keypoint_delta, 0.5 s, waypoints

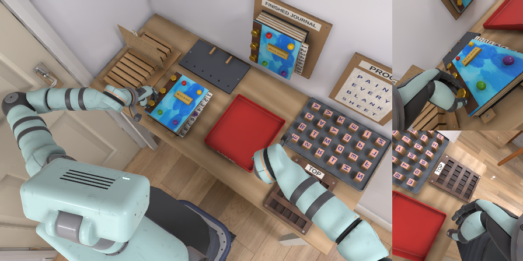R 69 861 228, -39 71 59, 39 70 -59, 19, tips 12 24 104, 20 55 105, 5 56 105. L -286 964 494, -1 100 -1, -57 -1 -82, 15, tips 12 -26 104, 20 -55 105, 5 -53 104. Base. Camera 1029, -12 92 36, 99 12 0

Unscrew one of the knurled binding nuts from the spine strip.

R502500500497497503501504497t500500500i500501500m500500500 L503499499525500511475499496t501499500i500501500m500501499 B500500500
